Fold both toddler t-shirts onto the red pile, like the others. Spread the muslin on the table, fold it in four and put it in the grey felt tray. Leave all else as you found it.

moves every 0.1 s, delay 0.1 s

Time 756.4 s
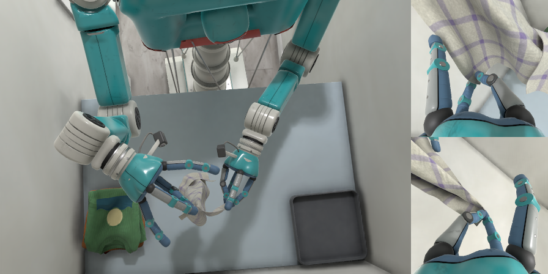C583 R492647237583517447505403476000t500506620i576500621m500509627r425500622e445707285 L512704235461511408408499539000t500498622i581500620m500492625r423500622e567734338

Lr501500500
hold
hold
hold
hold
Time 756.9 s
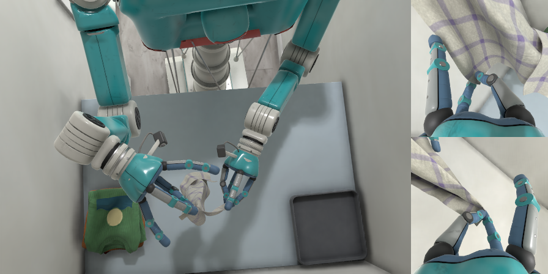C583 R492647237583517447505403476000t500506620i576500621m500509627r425500622e445707285 L512704235461511408408499539000t500498622i581500620m500492625r425500622e567734338

hold
R498499500500501500500 L502498500499500498500
R497501498 L504498499499500496500
R496503497499502501500 L507498498499499494500
R495504495499503501500 L509498496499499492500
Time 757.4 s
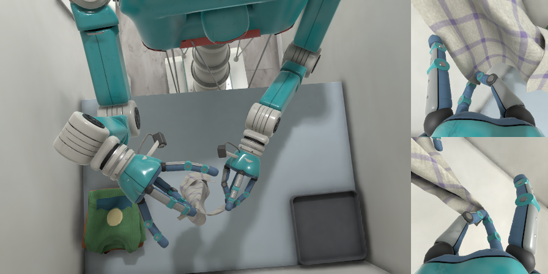C583 R491648236582518445505403476000t500506620i576500621m500509627r425500622e444708286 L514704235462512408408504538000t500498622i581500620m500492625r425500622e569734336

R494504495499504501500 L511497495499499491500
R494505494499504501500 L512496495499499490500
R494506494499504501500 L512496495499499489500
R493507493500504501500 L511496495498499489500
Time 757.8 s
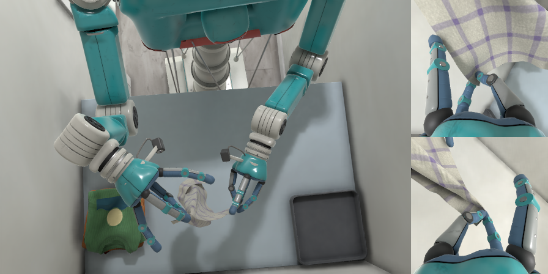C583 R488651233578518440505403477000t500506620i576500621m500509627r425500622e442710287 L519703232465516407409519537000t500498622i581500620m500492625r425500622e574732332

R494506493500504501500 L511497495498499489500
R494506494499504501500 L511496495499499489500
R495507494499504502500 L511496495499499490500e514491489
R495507494499504502500 L510495494498499490500
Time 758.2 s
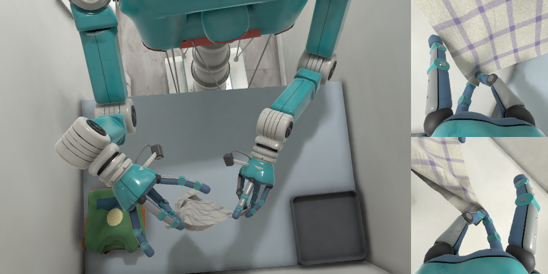C583 R486654230574519436506403477000t500506620i576500621m500509627r425500622e441712288 L524702230469519407413534535000t500497622i581500620m500492626r425500622e579729328

R495507493499504501500 L510495494499499489500
R495507493499504501500 L510495495499499489500
R496507494499504501500 L509495495498499489500
R497507494499504501500 L509495495498499489500m500546446
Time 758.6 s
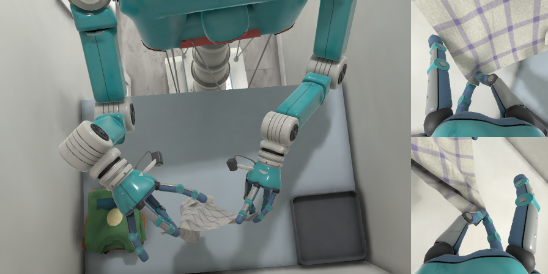C583 R484658226570520431506403478000t500506620i576500621m500509627r425500622e439714290 L528701227474521406419548533000t500497622i581500620m500491626r425500622e584725324

R498508494500504501500 L509495495499499489500
R498508494500504501500 L508494495499500490500
R498508494499504501500 L508495495499500490500
R499508494499503501500 L508495495498499489500
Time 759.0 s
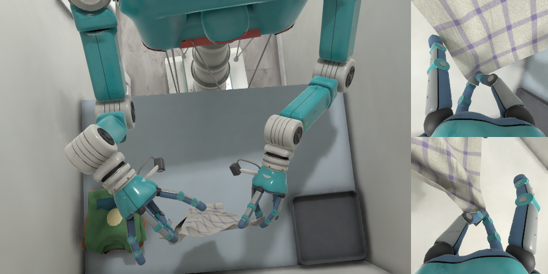C583 R483662223566520428506403479000t500506620i576500621m500509627r425500622e439716291 L531700225478523405426559532000t500497622i581500620m500491626r425500622e587722322

R499508494499504501500 L507495495498499489500
R500508494499504501500 L507494494498499489500
R500509494499504501500 L507494495499499489500
R500509493500504501500t500526473 L506493495499499489500e508489491
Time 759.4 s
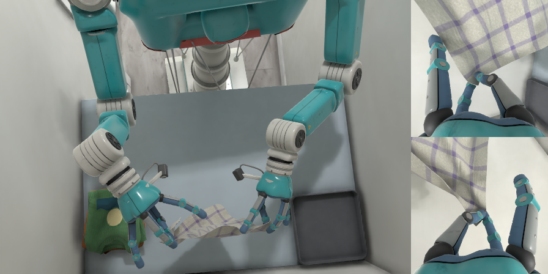C583 R483666219561520423506402480000t500506620i576500621m500509627r425500622e440719294 L535698221484525404438573529000t500497622i581500620m500491626r425500622e590718318

R500509494500504502500 L506493495498499490500e508489491
R500509494499504502500 L507493494498499490500
R500509494499504501500 L506493495499499489500
R499509494499504501500e506505507 L506492495499499489500
